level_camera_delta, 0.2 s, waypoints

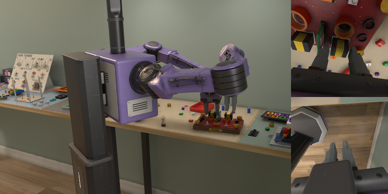R 319 417 1228, 0 100 0, 92 0 -39, 16. L 307 537 1531, 13 95 28, -92 0 40, 43. Base. Camera 600, -1 28 96, 100 5 0

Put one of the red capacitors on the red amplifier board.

R500500500 L498449502499499500500 B500500500
